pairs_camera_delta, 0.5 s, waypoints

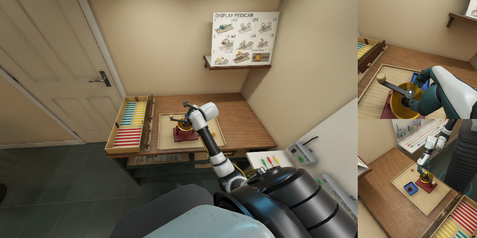R 61 -6 737, -38 56 74, 18 -74 65, 36, tips 15 21 124, 24 72 125, 6 72 125, -10 40 66, -21 39 60. Camera 1551, 0 -67 -74

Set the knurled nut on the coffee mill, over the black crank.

position x=+131 y=+59 z=+56 rotation rx=+3.1 ry=-9.3 rz=-34.7 thumb thumb_x=+0 thumb_y=-1 thumb_z=+0 index index_x=+0 index_y=+1 index_z=+0 middle middle_x=+0 middle_y=+0 middle_z=+0 ring ring_x=+0 ring_y=+0 ring_z=+0 little little_x=+0 little_y=+0 little_z=+0
